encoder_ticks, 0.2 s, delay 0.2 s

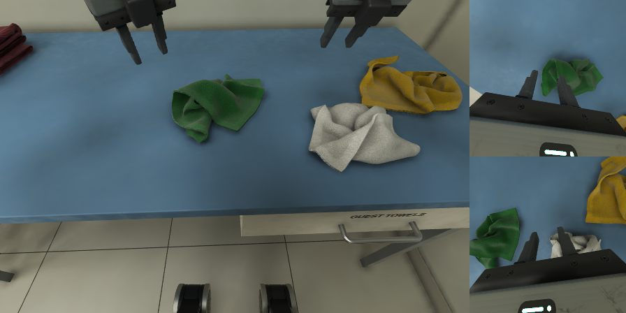R joints 110 44 -95 97 84 -81 -127, 544 -198 972, 45 0 -90, 1 -100 0, 38. L joints 100 35 -79 98 83 -103 -84, 495 153 974, 29 10 -95, 57 -82 9, 40. Torso joints 288. Base. Head 0 52. Camera 115 0 1154, 62 0 -79, 0 -100 0
3298,2549,968,3149,3006,1126,603,38,3188,2443,1153,3158,2989,876,1094,40,288,0,0,2048,2049,2639

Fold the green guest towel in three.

3281,2486,966,3077,3015,1133,586,38,3213,2403,1111,3101,3055,880,1254,38,287,0,0,2048,2049,2639
